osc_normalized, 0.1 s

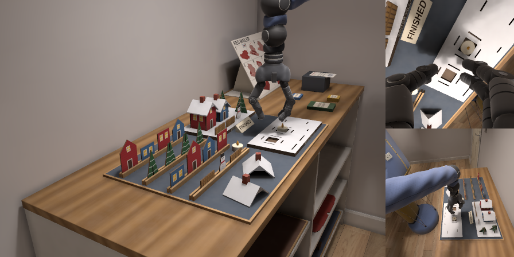R 674 -311 95, 0 -1 -100, -87 -49 1, 45, tips 0 -35 177, 15 33 179, -15 32 178. Base. Camera 197 791 513, 55 -75 -37, -81 -58 -4

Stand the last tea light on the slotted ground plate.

[0.017, 0.045, 0.013, 0.000, 0.003, 0.105, 0.41, 0.000, 0.000, 0.000, 0.000, 0.000, 0.000, 0.000, 0.000, 0.000, 0.000, 0.000, 0.000]
